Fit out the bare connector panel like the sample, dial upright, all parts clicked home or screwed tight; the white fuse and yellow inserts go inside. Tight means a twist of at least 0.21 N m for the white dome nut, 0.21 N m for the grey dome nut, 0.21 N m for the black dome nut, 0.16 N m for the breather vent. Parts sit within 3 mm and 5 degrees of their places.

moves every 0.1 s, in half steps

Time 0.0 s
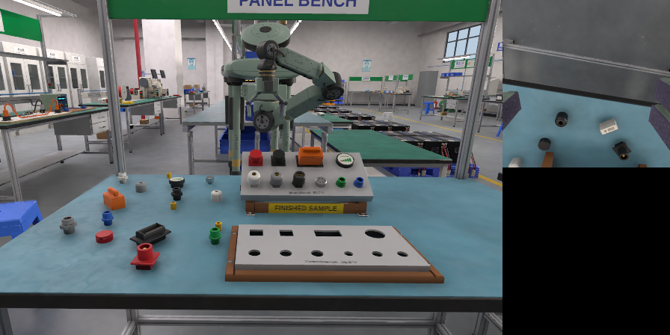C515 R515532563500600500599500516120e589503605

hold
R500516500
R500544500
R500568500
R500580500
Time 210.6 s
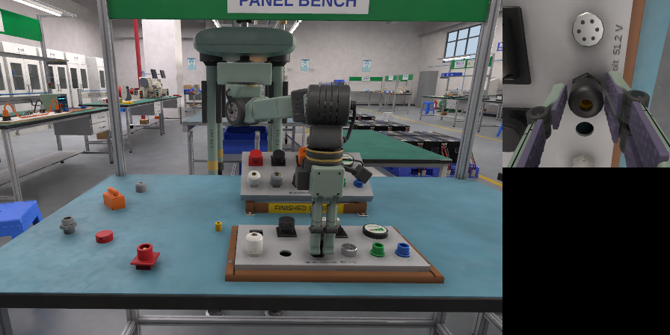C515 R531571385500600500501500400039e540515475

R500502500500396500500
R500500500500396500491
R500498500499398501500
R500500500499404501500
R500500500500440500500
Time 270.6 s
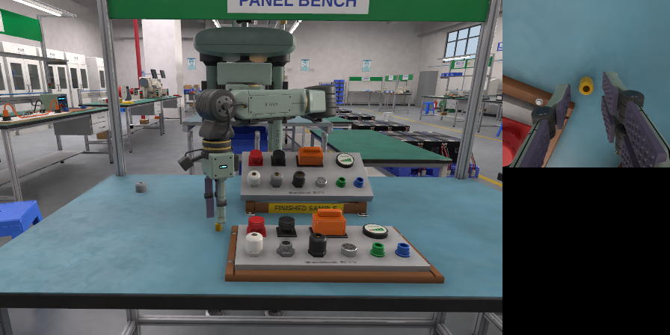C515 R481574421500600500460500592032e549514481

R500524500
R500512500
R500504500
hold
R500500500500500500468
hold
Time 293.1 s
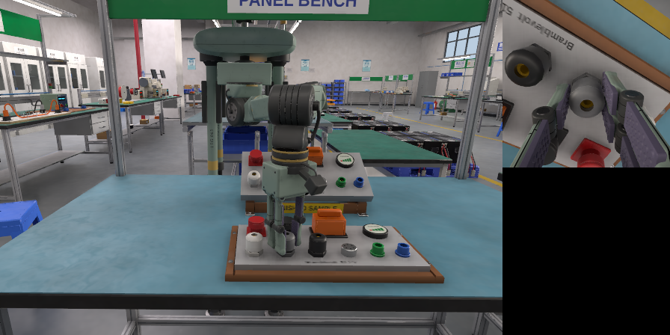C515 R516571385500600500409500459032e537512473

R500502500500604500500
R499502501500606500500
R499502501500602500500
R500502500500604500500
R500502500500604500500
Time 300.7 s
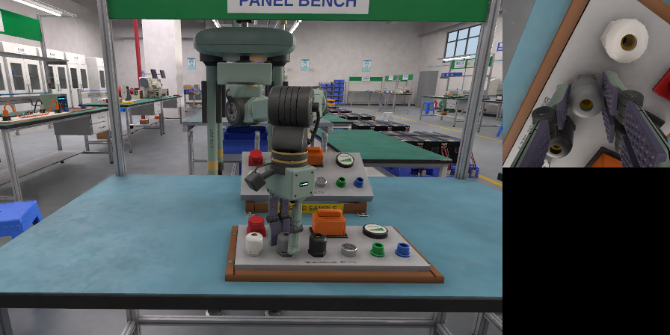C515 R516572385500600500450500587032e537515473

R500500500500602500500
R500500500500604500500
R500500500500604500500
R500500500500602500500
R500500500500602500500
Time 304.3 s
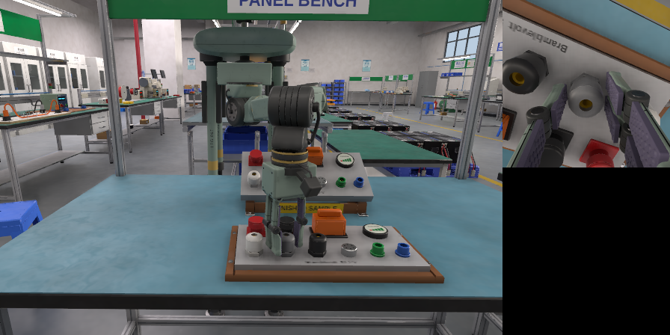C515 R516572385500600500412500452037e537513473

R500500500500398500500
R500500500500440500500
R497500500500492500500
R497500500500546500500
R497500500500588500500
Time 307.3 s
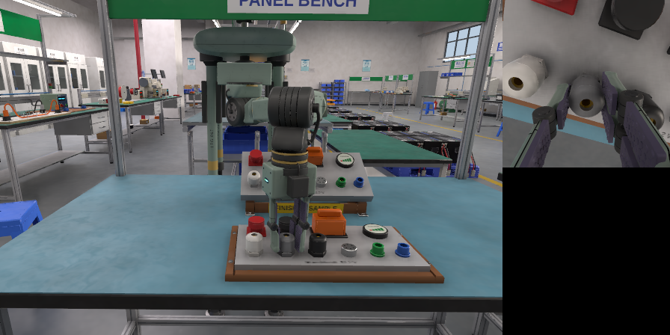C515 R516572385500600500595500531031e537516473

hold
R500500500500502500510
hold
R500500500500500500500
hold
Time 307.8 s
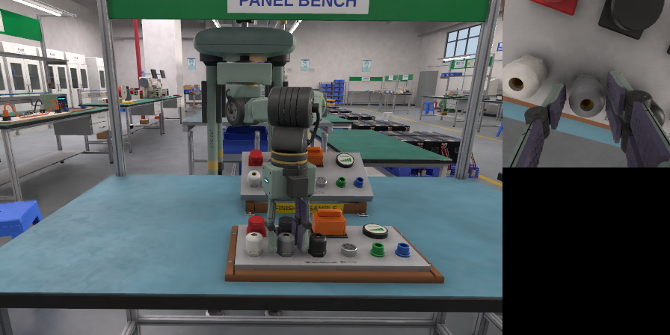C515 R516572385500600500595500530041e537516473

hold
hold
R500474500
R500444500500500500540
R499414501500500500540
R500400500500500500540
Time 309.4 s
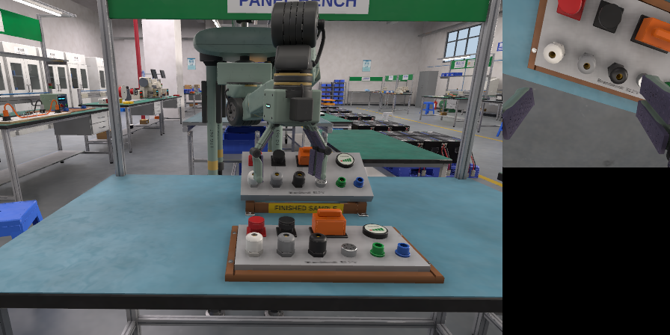C515 R516540385500600500595500530101e529501472

hold
hold
hold
hold
hold
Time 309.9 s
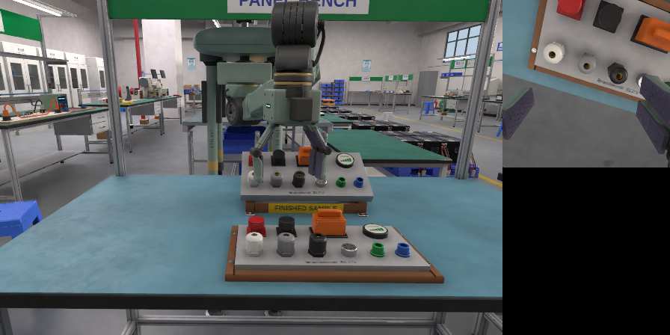C515 R516540385500600500595500530101e529501472

done
